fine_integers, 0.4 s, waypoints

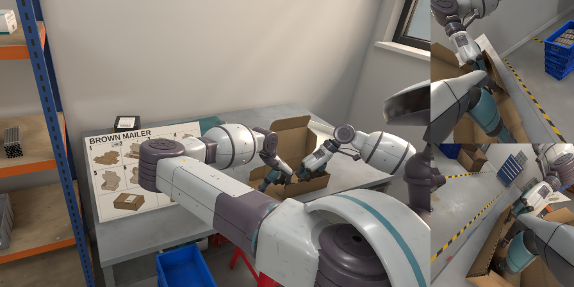R 681 -257 24, 21 2 -98, -4 100 1, 13, tips 21 34 153, 23 81 155, 8 54 93. L 654 -77 34, -1 18 -98, -3 98 18, 84, tips 21 13 152, 22 -128 153, 8 -54 93. Base. Camera -126 542 800, 79 -35 -51, -38 -92 6
68116,-25720,2394,-605,29309,225,1336,2084,3393,15302,2299,8115,15464,808,5424,9259,65357,-7711,3377,528,-31243,-2767,8435,2111,1344,15185,2198,-12825,15326,826,-5438,9342,0,0,0

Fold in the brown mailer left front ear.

68193,-25768,494,-583,29418,37,2739,2533,2785,15413,2102,9589,15662,798,5427,9250,67651,-2779,3835,516,-31223,-2764,8435,2117,1356,15181,2146,-12951,15297,825,-5436,9331,-1,4,-1
